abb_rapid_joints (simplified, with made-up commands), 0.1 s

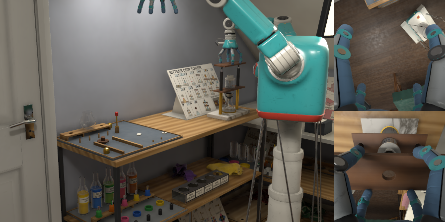R joints 73 103 -74 82 -73 92 -27, 369 -620 1171, -4 2 -100, -92 -39 3, 97, tips 0 -55 124, 53 0 124, 0 55 124, -53 0 124. L joints 138 33 -141 28 -21 115 -79, 504 240 1466, 0 0 -100, 0 -100 0, 126, tips 0 73 123, 73 0 123, 0 -73 123, -73 0 123. Torso joints 560. Base. Camera -60 1853 1493, 30 -92 -24, -95 -31 0
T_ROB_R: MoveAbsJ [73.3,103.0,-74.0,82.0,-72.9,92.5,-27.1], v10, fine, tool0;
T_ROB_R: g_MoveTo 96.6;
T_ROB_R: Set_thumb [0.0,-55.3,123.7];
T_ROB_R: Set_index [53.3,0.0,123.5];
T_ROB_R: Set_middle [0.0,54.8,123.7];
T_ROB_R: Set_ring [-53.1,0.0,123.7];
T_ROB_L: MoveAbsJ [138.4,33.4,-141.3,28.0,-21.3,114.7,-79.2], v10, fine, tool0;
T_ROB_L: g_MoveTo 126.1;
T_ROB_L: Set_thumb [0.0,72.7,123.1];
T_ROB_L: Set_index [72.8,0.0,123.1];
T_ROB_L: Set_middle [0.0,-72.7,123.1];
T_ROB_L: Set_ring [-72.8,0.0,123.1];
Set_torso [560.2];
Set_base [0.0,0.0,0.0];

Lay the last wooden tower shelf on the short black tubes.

T_ROB_R: MoveAbsJ [73.0,102.3,-74.1,81.2,-72.8,92.9,-28.1], v40, fine, tool0;
T_ROB_R: g_MoveTo 81.9;
T_ROB_R: Set_thumb [0.0,-40.6,124.1];
T_ROB_R: Set_index [29.3,-2.0,121.5];
T_ROB_R: Set_middle [2.0,32.8,122.6];
T_ROB_R: Set_ring [-32.1,-2.0,121.7];
T_ROB_L: MoveAbsJ [138.5,33.5,-141.3,28.3,-21.3,114.6,-79.1], v20, fine, tool0;
T_ROB_L: Set_middle [0.0,-72.8,123.1];
Set_base [0.2,0.0,0.0];
